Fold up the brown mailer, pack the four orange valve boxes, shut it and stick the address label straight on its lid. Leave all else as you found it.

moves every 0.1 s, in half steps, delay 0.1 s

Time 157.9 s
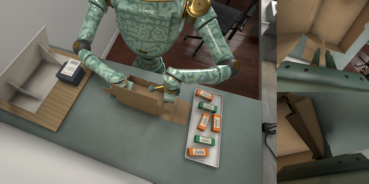C564 R473700354513592536407498537009e415648386 L526679321500600500509500600018e594641342

R471508516 L521506491500434500496e521490508
R468508517 L533510484500434500500e528492512
R470508515 L552522478500434500497
R471508514 L568532473500434500500
R470508515 L571536472500434500500
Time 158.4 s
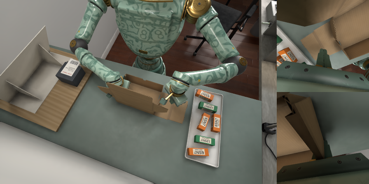C564 R467700356512592537407498536009e410648388 L534681318500600500450500587000e601639345

R471508516 L565534475499434502500
R481508513 L556538476499436502500
L549546479500440500500
L534562487500462500500
L516570494
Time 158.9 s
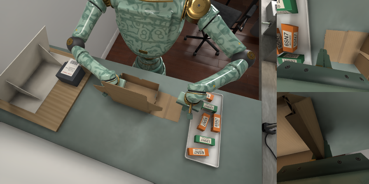C564 R462700358512592537407498536009e406648391 L551692311500600500410499543000e611638352

L504556498
L500534500
L500514500
hold
hold
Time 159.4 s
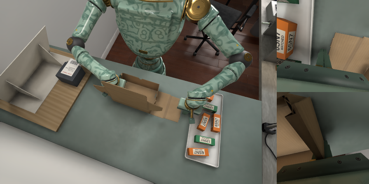C564 R462700358512592537407498536009e406648391 L553703310499600500407499538000e611643354

R498514506 L494504505
R497518505 L489504509
L485504514
L484504513
L487504511
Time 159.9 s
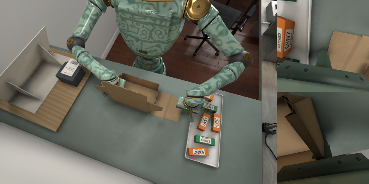C564 R462700358512592536407498536009e406648391 L552703312500600499407500538000e611643354

hold
hold
L492492504503502500500
L492482504
L489472505
